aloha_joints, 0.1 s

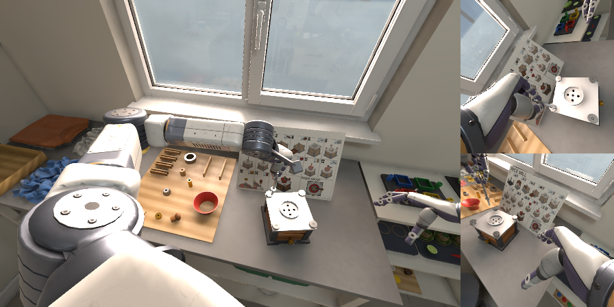R joints 54 21 -39 59 82 -78 -26, 632 -101 223, -34 26 -90, 61 79 0, 96, tips 15 -12 123, 21 106 124, 4 106 125, -13 107 122, -28 104 102. L joints 61 61 -70 123 44 -71 58, 515 223 265, 0 0 -100, -99 10 0, 0, tips 15 -37 124, 16 -56 125, 7 -45 63, -10 -43 56, -22 -42 51. Torso joints 887. Base. Camera 111 56 753, 53 49 -69, 68 -74 0
[1.058, 1.060, -1.226, 2.140, 0.771, -1.238, 1.011, 0.00, 0.015, -0.037, 0.124, 0.016, -0.056, 0.125, 0.007, -0.045, 0.063, -0.010, -0.043, 0.056, -0.022, -0.042, 0.051, 0.944, 0.363, -0.681, 1.027, 1.431, -1.367, -0.454, 1.00, 0.015, -0.012, 0.123, 0.021, 0.106, 0.124, 0.004, 0.106, 0.125, -0.013, 0.107, 0.122, -0.028, 0.104, 0.102, 0.887, 0.000, 0.000, 0.000]

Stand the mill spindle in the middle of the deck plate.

[1.069, 0.870, -1.240, 2.098, 0.682, -1.397, 1.148, 0.00, 0.016, -0.045, 0.121, 0.017, -0.050, 0.123, 0.007, -0.045, 0.063, -0.010, -0.043, 0.056, -0.021, -0.041, 0.052, 0.943, 0.364, -0.680, 1.030, 1.431, -1.366, -0.452, 1.00, 0.015, -0.012, 0.123, 0.021, 0.106, 0.124, 0.004, 0.106, 0.125, -0.013, 0.107, 0.122, -0.028, 0.104, 0.102, 0.887, 0.000, 0.000, 0.000]
